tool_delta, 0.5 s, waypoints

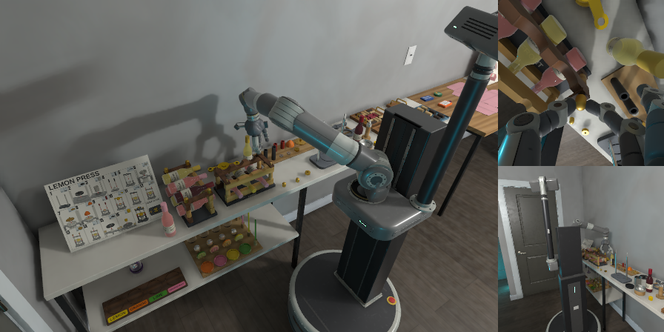R 38 936 1333, 16 99 -5, 16 2 99, 12, tips 0 -19 174, 30 95 177, 0 16 176, -30 94 176. Base. Camera 1906, -1 62 79, 100 1 0

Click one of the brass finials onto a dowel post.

R502500512500500500488t500529485i500500500m500458474r500500500 B500500500
